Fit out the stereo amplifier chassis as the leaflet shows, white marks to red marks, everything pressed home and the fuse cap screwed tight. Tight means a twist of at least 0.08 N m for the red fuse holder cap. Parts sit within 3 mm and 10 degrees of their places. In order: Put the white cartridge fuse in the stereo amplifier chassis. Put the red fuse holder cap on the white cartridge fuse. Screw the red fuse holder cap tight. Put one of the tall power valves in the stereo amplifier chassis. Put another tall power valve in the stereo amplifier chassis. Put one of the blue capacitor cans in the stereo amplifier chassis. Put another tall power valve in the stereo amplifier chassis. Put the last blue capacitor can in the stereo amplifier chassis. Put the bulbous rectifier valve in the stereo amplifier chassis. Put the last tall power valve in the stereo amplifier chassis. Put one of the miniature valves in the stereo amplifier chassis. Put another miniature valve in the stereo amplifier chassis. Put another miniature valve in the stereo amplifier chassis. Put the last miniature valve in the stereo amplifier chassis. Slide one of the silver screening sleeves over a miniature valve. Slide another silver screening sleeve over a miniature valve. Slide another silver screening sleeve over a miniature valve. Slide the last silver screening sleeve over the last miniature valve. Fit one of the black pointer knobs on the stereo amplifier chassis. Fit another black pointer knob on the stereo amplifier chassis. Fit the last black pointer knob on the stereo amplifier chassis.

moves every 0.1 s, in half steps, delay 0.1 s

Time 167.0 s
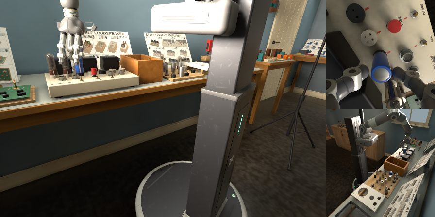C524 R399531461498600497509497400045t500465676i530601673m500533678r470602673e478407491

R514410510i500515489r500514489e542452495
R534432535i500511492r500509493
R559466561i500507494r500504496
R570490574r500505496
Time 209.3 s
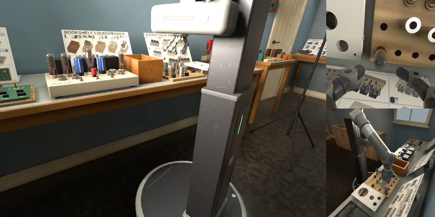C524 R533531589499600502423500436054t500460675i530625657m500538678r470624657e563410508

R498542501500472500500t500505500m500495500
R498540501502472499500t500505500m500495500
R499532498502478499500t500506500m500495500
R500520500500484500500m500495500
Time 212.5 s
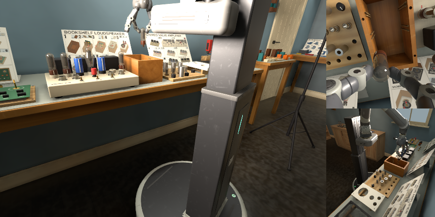C524 R468496529499600502404500472024t500476675i530596676m500522678r470596675e534372479

R426470414499522503500
R428468412499522503500
R431468409498524501500
R433470410498524501500e473488469
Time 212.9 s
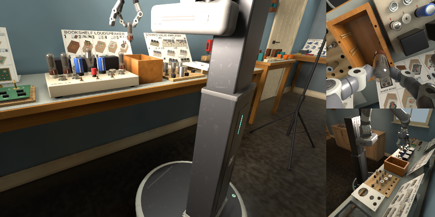C524 R452489510499600502401499490024t500476675i530595677m500522678r470594676e526367469

R433470410500522500500e476490472
R436476411498522501500
R443508422498518501500
R455548439498514501500
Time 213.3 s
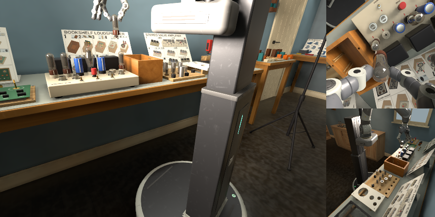C524 R438484490499600502400499508024t500476675i530594677m500522678r470594676e520365461

R475586468499508503500
R491606492
R501614502
R499610504
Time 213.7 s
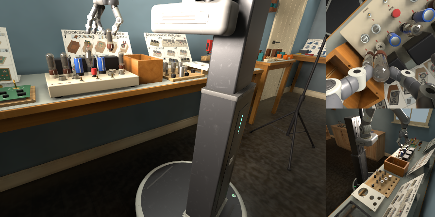C524 R433503484499600501401499513024t500476675i530594677m500522678r470594676e510370469

R501590502e462540544
R503562501
R503532503
hold
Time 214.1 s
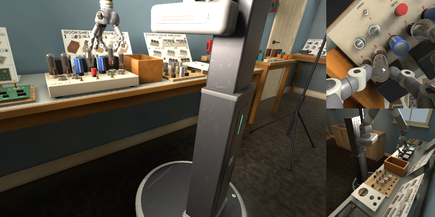C524 R433521484499600501401499513024t500476675i530594677m500522678r470594676e501379478

hold
hold
R501504504501498502500
R502510506502498506500
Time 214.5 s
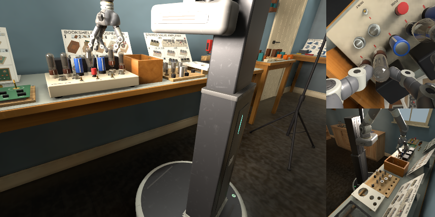C524 R433521484498600502401498512024t500476675i530594677m500522678r470594676e501379479

R501514504
R503512501
R500510500
R500508500
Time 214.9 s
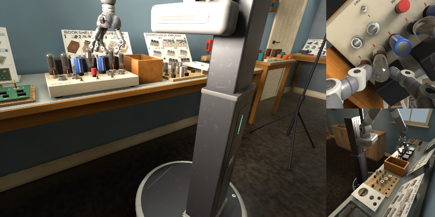C524 R433524485496600502401496512024t500476675i530594677m500522678r470594676e500380479

R500510500
R500514500
R500514500
hold
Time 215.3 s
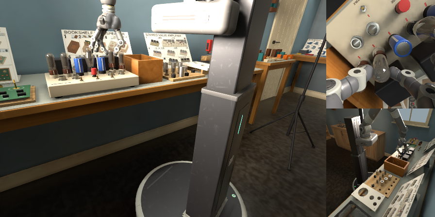C524 R433525485496600502401496512023t500476675i530594677m500523678r470594676e499380480

hold
R502506499
R502500499
R502496499
R502496499
R500500500
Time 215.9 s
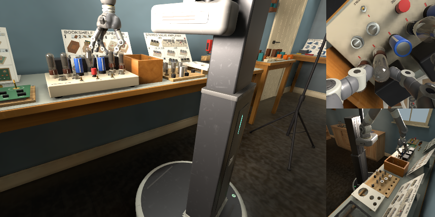C524 R433524485496600502401496512023t500476675i530594677m500523678r470594676e500380479

R500506500
R500510500
R500512500
R500510500
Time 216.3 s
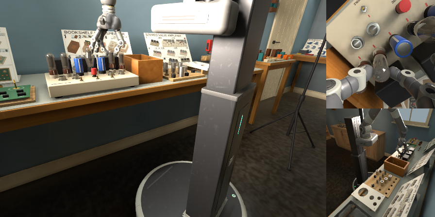C524 R433525485496600502401496512023t500476675i530594677m500523678r470594676e499380480

hold
hold
R501510502
R501518502
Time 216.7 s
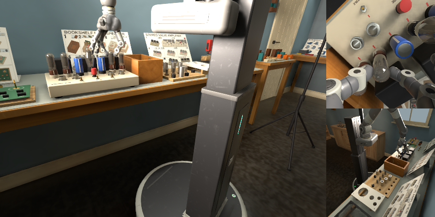C524 R433526485496600502401496512023t500476675i530594677m500523678r470594676e499381480

R500524500
R500526500
R500524500
hold
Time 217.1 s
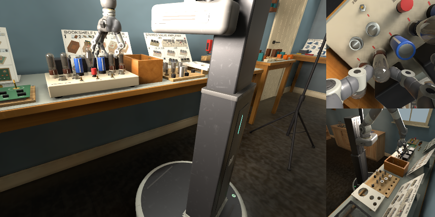C524 R433528485496600502401496512023t500476675i530594677m500523677r470594676e497382481

R500510500
R500504500
R500500500
R502496499
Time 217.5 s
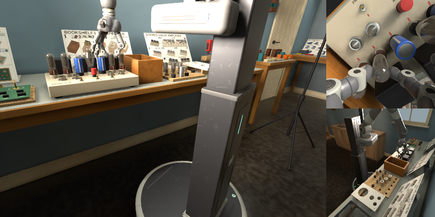C524 R433528485496600502401496512023t500476675i530594677m500522677r470594676e498382481

hold
R499496498
hold
hold
R500500500t500518494m500473489
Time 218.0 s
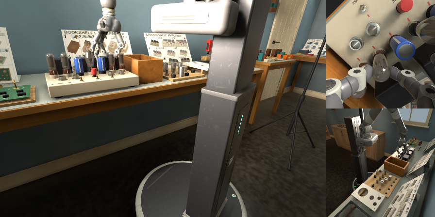C524 R433528485496600502401496512024t500476675i530594677m500522678r470594676e498382480

R500502500t500506498m500490497
Rt500499500m500501500
Rt500498500m500502500
R500500500t500497500m500503500
R502494499t500496500m500503500
R502472499t500491500i500515492m500509500r500514493
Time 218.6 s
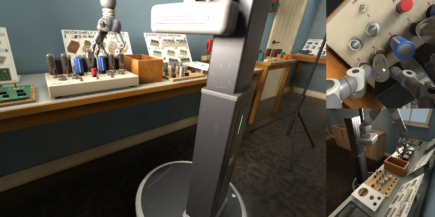C524 R433528485496600502401496512030t500473675i530594677m500526678r470594676e498382480

R504450501i500520488m500507500r500517491
R520432502500504500500t500495500i500521487r500521488
R540428506500508500500i500516489r500518488
R569452513499514498500i500512491r500513490e567462466
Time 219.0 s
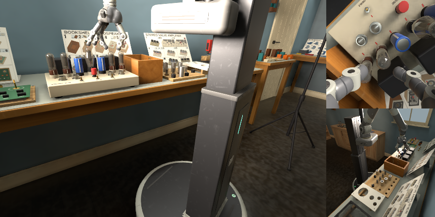C524 R436516485496600503401495514044t500465676i530614665m500533678r470613666e504376476

R592484519497520499500i500508494r500508493e561470474
R600502525498522501500r500504496e555476474
R600504529498522501500i500502498
R598504531497522499500
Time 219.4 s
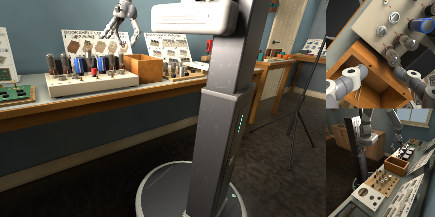C524 R456512490496600503404495528044t500465676i530623658m500533678r470623658e518368469

R596504536499522498500i500502498
R594504543499522498500i500504496
R591502548499524498500t500499500
R589502553497524499500i500504496
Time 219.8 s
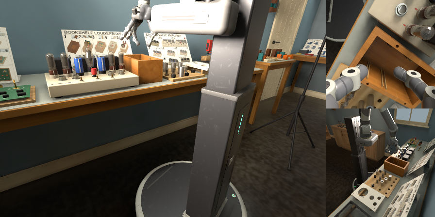C524 R476513499496600503410495544044t500465676i530622660m500533678r470624657e528365464

R584504559497522499500i500504496
R580504565499522496500
R576502566499524496500e532510521
R573504571499524498500
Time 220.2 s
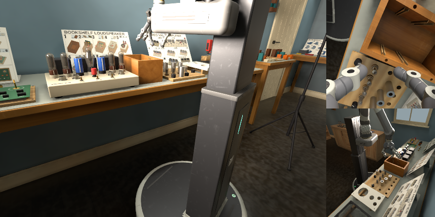C524 R495513512497600502419497559045t500465676i530622659m500533678r470624657e535365465

R569512570501522497500
R550540557501516497500
R529572539501510497500
R513592521
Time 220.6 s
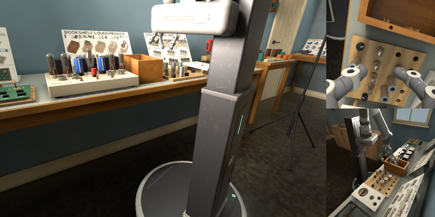C524 R508520526498600501429498570045t500465676i530622659m500533678r470624657e541370474

R502594508
R497578499502500499500
R495556497
R497528499
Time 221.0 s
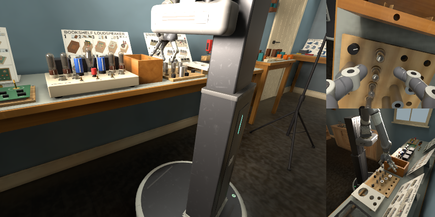C524 R509538528499600501430499571045t500465676i530622659m500533678r470624657e538381490

R499508498
R499500498
hold
hold
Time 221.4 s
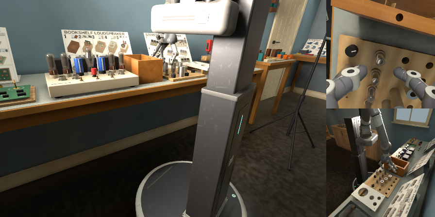C524 R509541528499600502430498571045t500465676i530622659m500533678r470624657e536383492

hold
R498516501t500504500i500503497m500495500
R496534501
R496544501t500504500m500495500
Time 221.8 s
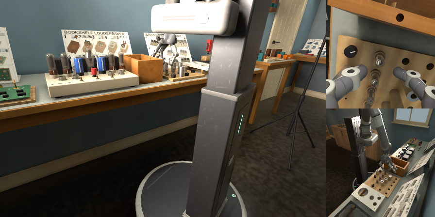C524 R508543528499600502430498571042t500466676i530622660m500531678r470624657e535383493

R498542501t500504500m500495500
R500532500t500504500m500495500
R500520500t500504500m500495500
R500510500t500504501m500495500
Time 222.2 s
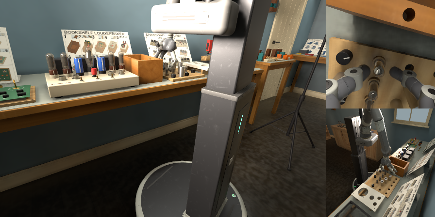C524 R508551528499600501430498571032t500470675i530621660m500525678r470624657e531389499

Rt500504501m500495500
R500500500t500504500m500495500
Rt500505500m500495500
Rt500506500m500495500
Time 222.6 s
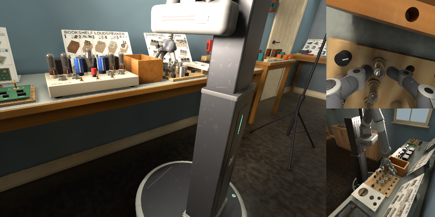C524 R508552528499600502430498571022t500475676i530621660m500520678r470624657e530390500

R500498500m500495500
R500494500t500503499i500503497m500494498
R500490500t500510496i500500499m500482492r500495504
R500472500t500518492i500497503m500471485r500493506
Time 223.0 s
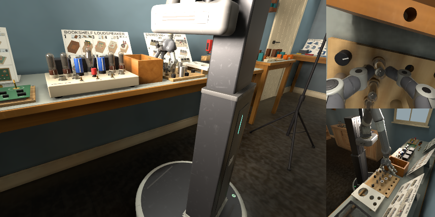C524 R508551528499600502430498571017t500477676i530621661m500518679r470624657e530390499

R501452497t500520491i500494505m500469484r500492506e533468471
R501424497t500521491i500494505m500469485r500492506e541454451
R501404497i500493505r500492506
R499392498i500494504r500492505
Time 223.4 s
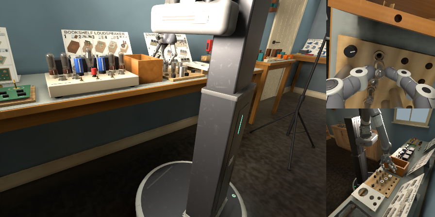C524 R508538528499600502430498571014t500479675i530614666m500516677r470615664e536383493

R496394495498496501500i500496503r500492505
R476410478498480501500i500495503r500492505
R453430458497462499500r500492505
R431460442499444498500i500498501r500492504
